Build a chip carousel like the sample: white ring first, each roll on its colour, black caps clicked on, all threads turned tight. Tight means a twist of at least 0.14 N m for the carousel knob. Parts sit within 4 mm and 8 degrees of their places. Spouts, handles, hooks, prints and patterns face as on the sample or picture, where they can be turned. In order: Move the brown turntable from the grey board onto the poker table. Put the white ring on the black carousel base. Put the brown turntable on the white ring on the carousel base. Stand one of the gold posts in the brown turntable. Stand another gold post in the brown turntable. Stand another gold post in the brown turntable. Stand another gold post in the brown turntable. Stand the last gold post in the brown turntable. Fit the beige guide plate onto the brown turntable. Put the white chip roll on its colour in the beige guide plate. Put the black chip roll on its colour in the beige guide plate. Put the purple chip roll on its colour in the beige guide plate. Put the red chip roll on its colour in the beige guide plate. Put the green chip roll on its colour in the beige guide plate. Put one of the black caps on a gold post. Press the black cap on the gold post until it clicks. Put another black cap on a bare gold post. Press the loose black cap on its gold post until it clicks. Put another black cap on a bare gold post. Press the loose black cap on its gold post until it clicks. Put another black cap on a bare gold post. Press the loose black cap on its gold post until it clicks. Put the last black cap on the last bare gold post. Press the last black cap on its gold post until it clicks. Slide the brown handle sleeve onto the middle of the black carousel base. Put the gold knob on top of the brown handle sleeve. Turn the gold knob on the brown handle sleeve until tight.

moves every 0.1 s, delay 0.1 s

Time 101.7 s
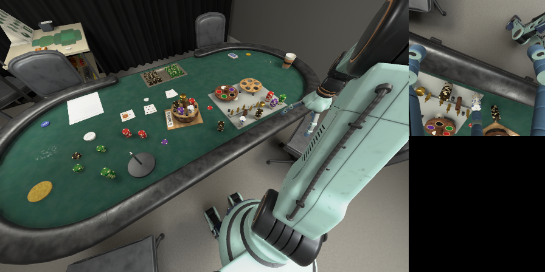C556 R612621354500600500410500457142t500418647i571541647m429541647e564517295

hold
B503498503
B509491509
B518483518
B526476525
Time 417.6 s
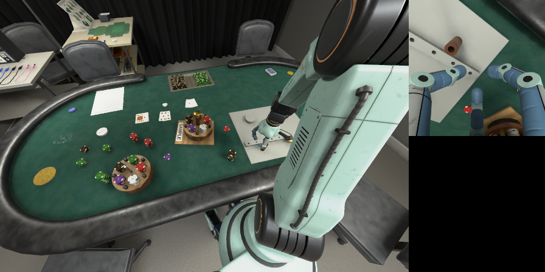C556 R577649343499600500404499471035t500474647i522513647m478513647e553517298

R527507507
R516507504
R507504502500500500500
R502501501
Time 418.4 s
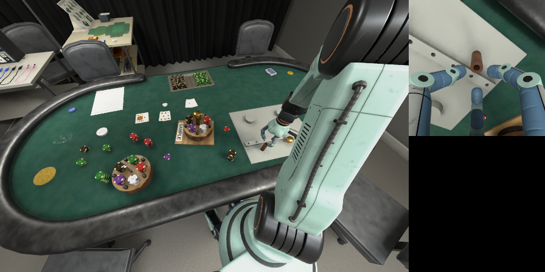C556 R585653345500600500404500471035t500474647i522513647m478513647e558520303

R500521500
R500518500
R500516500
R500512500
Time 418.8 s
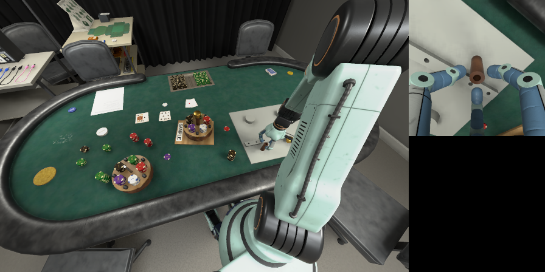C556 R585661345500600500404500471035t500474647i522513647m478513647e561525308

R500507500
hold
hold
Rt500505500i496498500m505497500
hold
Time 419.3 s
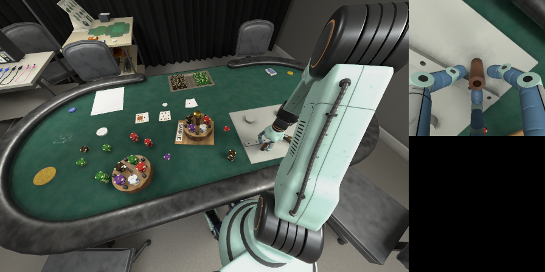C556 R585663345500600500404500471035t500474647i522513647m478513647e561526309

Rt500505500i496498500m505497500
Rt500505500i496497500m505497499
Rt500505500i496497500
Rt500502500i498499500m501499500
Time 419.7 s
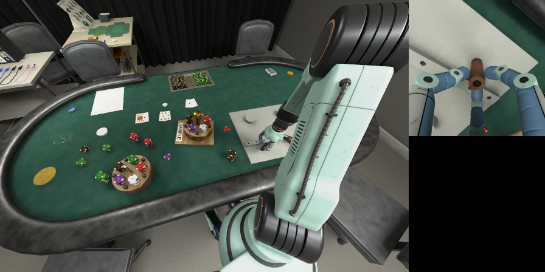C556 R585663345500600500404500471022t500481647i517510647m484509647e561526309

Rt500507496i491495495m510494495
Rt500514492i481489488m520488488
R500499500t500519489i477486484m525486483
R500494500t500519490i476486484m525486483
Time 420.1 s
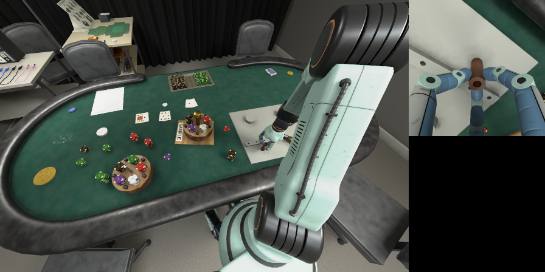C556 R585663345500600500404500471017t500484645i515509645m486508646e561526309

R500488500t500521488i474485481m527484480
R500482500t500522487i473484480m528484479
R500478500
R500480500
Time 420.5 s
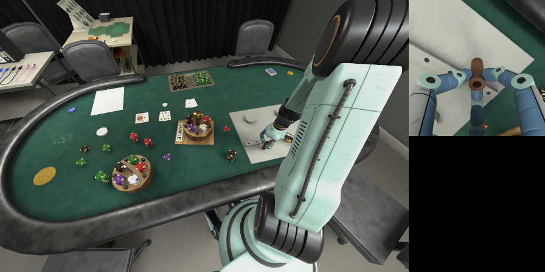C556 R585657345500600500404500471016t500484645i514508645m487508646e559522304

R500485500i472484480m528484478
R500492500m529483478
hold
Rt500522487i472484479
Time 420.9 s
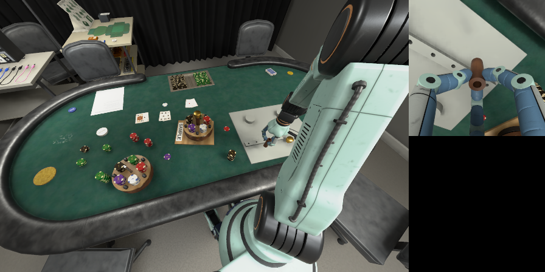C556 R585651345500600500404500471016t500484645i514508645m487508646e558520301

hold
R500498501
R497489500
R491479498
R476474494
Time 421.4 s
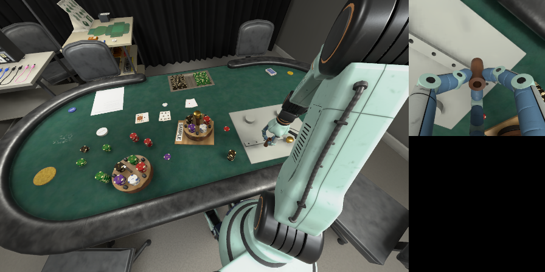C556 R584648345500600500404500471016t500484645i514508645m487508646e555517298

R462475491
R452482490
R449489489
R447492488
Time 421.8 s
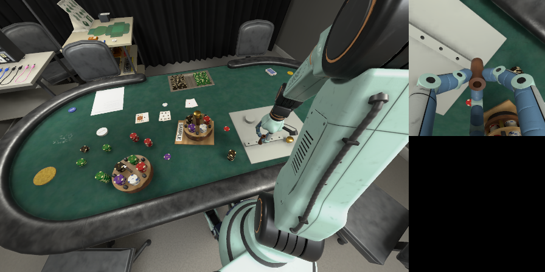C556 R567639341500600500404500471016t500484645i514508645m487508646e546511286

R446492487
R445493487
R446493488500501501500
R447493488
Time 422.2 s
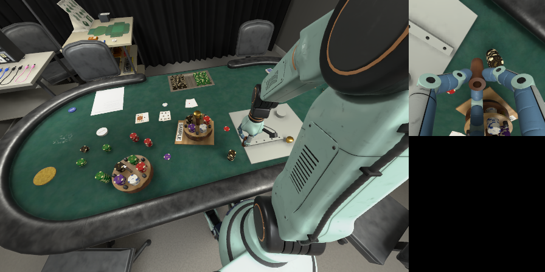C556 R544636336500600500404500471016t500484645i514508645m487508646e540509277

R446493488
R446494488
R445493488
R446493488
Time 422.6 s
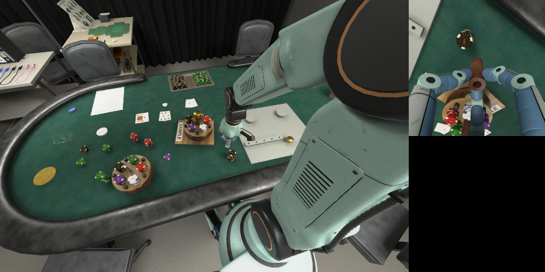C556 R521633331500600500404501472016t500484645i514508645m487508646e538508273

R445493488
R446494488
R446494488
R446493488500500502500
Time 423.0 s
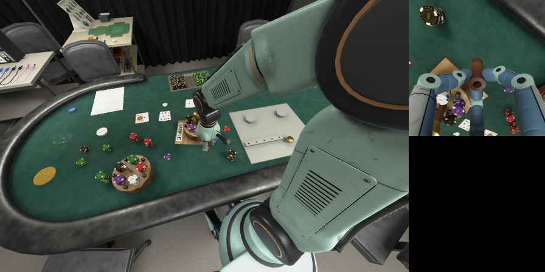C556 R498630326500600500404500472016t500484645i514508645m487508646e534509274

R446493488
R445494488500500501500
R445494488
R445494488
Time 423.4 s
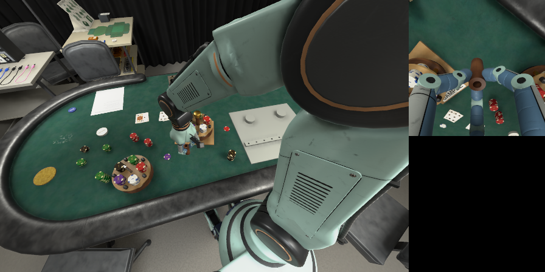C556 R478627321500600501404500472016t500484645i514508645m487508646e529510277

R446494488
R446494488
R446493488500501501500
R447493488
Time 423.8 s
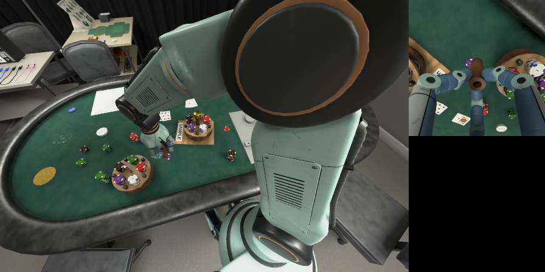C556 R451623315500600501404500472016t500484645i514508645m487508646e514516281

R446494487
R447494487i472484480m529483477
R449494488
R455496490500500502500
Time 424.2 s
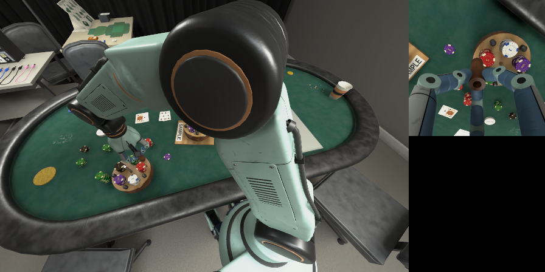C556 R431621311500600501404500472016t500484645i514508645m487508646e503521281

R462498491
R472501493
R483503496
R492503499
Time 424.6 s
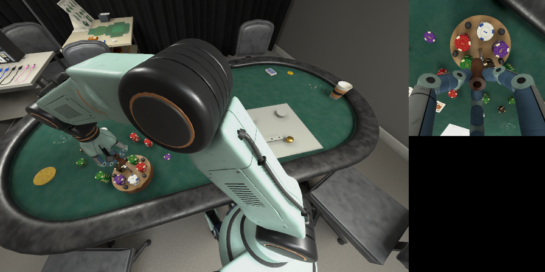C556 R413620307498600501404499472016t500484645i514508645m487508645e491529281

hold
hold
hold
R501507500
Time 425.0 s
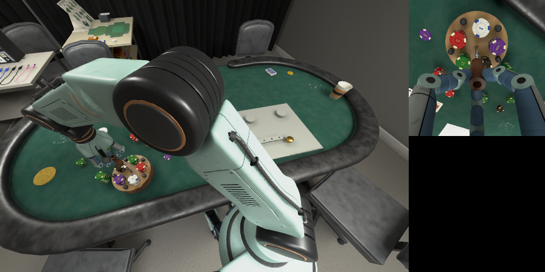C556 R412620307498600501404498472016t500484645i514508645m487508645e491530281

R500515499
R500516499
R500514500
R501512501
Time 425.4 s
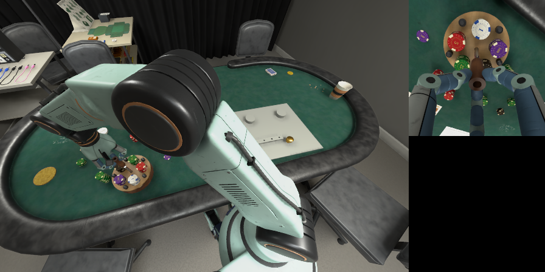C556 R412625307498600501404498472016t500484645i514508645m487508645e490531282

R500512500
R500511500
R500509500
R500505500
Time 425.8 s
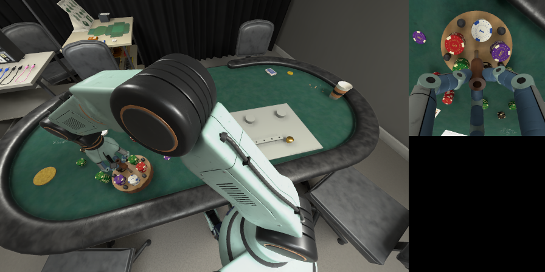C556 R412631307498600501404498472016t500484645i514508645m487508645e488533283

hold
hold
hold
R500508500500500499500
R500516500
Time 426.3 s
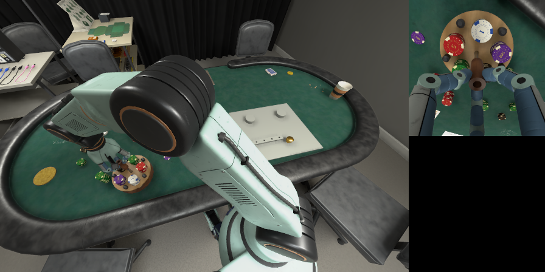C556 R412632307498600501404498472016t500484645i514508645m487508645e487533283

R500522500
R500523500
R500519500
R500515500
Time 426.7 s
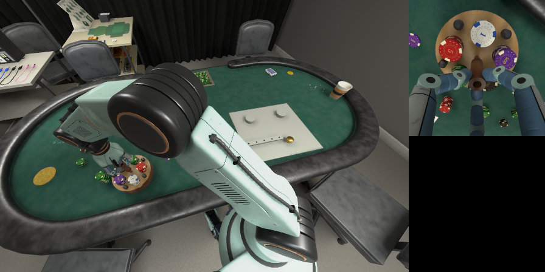C556 R412641307499600501404499472016t500484645i514508645m487508645e484537284

R500511500
R500508500
R500505500
hold
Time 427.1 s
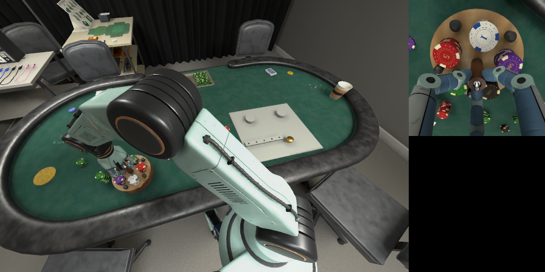C556 R412646307499600501404499472016t500484645i514508645m487508645e483538284

hold
hold
Rt500511495i485491492m517491490
Rt500501500i499500500m501500500
Rt500498500i502501500m498501500
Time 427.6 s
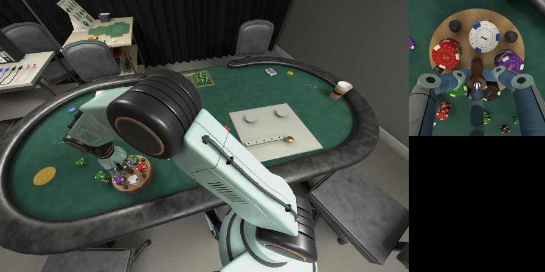C556 R412646307499600501404499472017t500483646i515508646m487508646e483538284

Rt500496500i503502500m497502500
Rt500494500i505503500m494503500
Rt500493500i506503500m493504500
Rt500495501i504502501
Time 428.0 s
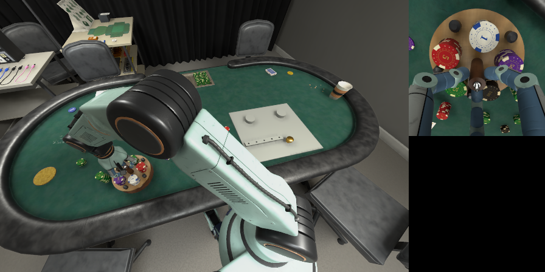C556 R412646307499600501404499472029t500477646i520511646m481511646e483538284

hold
R500493500m499500501
R500482500
R510477503t500492500i507504500m493504500
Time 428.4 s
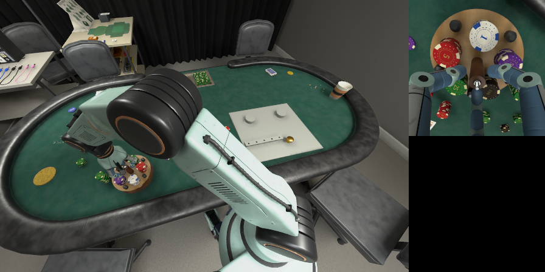C556 R412642307499600501404499472035t500475647i522512647m478513647e484537284

R527480507
R542489511500501500500
R549497513500502500500
R553502514500502500500
